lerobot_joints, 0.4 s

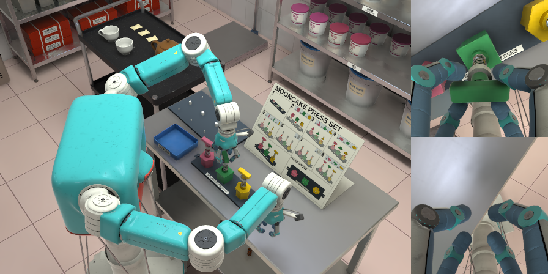R joints 84 45 -72 77 -88 90 27, 547 -205 103, -1 0 -100, -93 -36 1, 27, tips 0 -20 123, 20 0 123, 0 20 123, -20 0 123. L joints 110 42 -96 102 -69 72 38, 424 87 139, -1 0 -100, 79 -61 0, 39, tips 0 26 123, 26 0 123, 0 -27 123, -26 0 124. Torso joints 424. Base. Camera 319 -1009 1339, 2 71 -71, 100 -4 -1
{"right_j1.pos": 84.2, "right_j2.pos": 45.4, "right_j3.pos": -71.7, "right_j4.pos": 76.8, "right_j5.pos": -87.7, "right_j6.pos": 90.3, "right_j7.pos": 26.9, "right_grip.pos": 21, "right_thumb_x.pos": 0.0, "right_thumb_y.pos": -20.0, "right_thumb_z.pos": 123.0, "right_index_x.pos": 20.2, "right_index_y.pos": 0.0, "right_index_z.pos": 122.9, "right_middle_x.pos": 0.0, "right_middle_y.pos": 20.0, "right_middle_z.pos": 123.1, "right_ring_x.pos": -20.3, "right_ring_y.pos": 0.0, "right_ring_z.pos": 123.1, "left_j1.pos": 110.0, "left_j2.pos": 42.5, "left_j3.pos": -96.0, "left_j4.pos": 101.9, "left_j5.pos": -68.9, "left_j6.pos": 72.0, "left_j7.pos": 37.6, "left_grip.pos": 31, "left_thumb_x.pos": 0.0, "left_thumb_y.pos": 25.8, "left_thumb_z.pos": 123.4, "left_index_x.pos": 26.3, "left_index_y.pos": 0.0, "left_index_z.pos": 123.4, "left_middle_x.pos": 0.0, "left_middle_y.pos": -26.6, "left_middle_z.pos": 123.5, "left_ring_x.pos": -25.7, "left_ring_y.pos": 0.0, "left_ring_z.pos": 123.7, "t1.pos": 424.1, "forward.pos": 0.0, "left.pos": 0.0, "turn_left.pos": 0.0}

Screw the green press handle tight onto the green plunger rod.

{"right_j1.pos": 84.3, "right_j2.pos": 45.4, "right_j3.pos": -71.7, "right_j4.pos": 76.7, "right_j5.pos": -87.7, "right_j6.pos": 90.3, "right_j7.pos": 26.9, "right_grip.pos": 21, "right_thumb_x.pos": 0.0, "right_thumb_y.pos": -20.1, "right_thumb_z.pos": 123.0, "right_index_x.pos": 20.2, "right_index_y.pos": 0.0, "right_index_z.pos": 122.8, "right_middle_x.pos": 0.0, "right_middle_y.pos": 20.1, "right_middle_z.pos": 123.0, "right_ring_x.pos": -20.4, "right_ring_y.pos": 0.0, "right_ring_z.pos": 123.1, "left_j1.pos": 108.1, "left_j2.pos": 42.6, "left_j3.pos": -93.7, "left_j4.pos": 102.2, "left_j5.pos": -70.8, "left_j6.pos": 73.5, "left_j7.pos": 20.4, "left_grip.pos": 14, "left_thumb_x.pos": 0.0, "left_thumb_y.pos": 16.8, "left_thumb_z.pos": 120.1, "left_index_x.pos": 11.1, "left_index_y.pos": 0.0, "left_index_z.pos": 118.9, "left_middle_x.pos": 0.0, "left_middle_y.pos": -14.3, "left_middle_z.pos": 119.1, "left_ring_x.pos": -13.2, "left_ring_y.pos": 0.0, "left_ring_z.pos": 119.2, "t1.pos": 424.1, "forward.pos": 0.0, "left.pos": 0.0, "turn_left.pos": 0.0}
